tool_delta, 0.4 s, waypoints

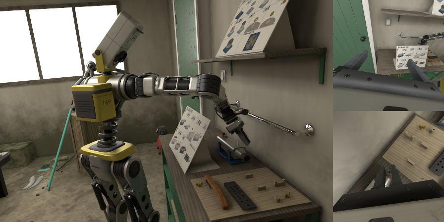R 361 405 983, 47 84 -27, -51 0 -86, 17. L -322 33 1514, 95 30 1, -4 14 -99, 110. Base. Camera 552, -2 21 98, 100 9 0

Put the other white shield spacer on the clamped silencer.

R465446461485506521483 L500500500 B500500500
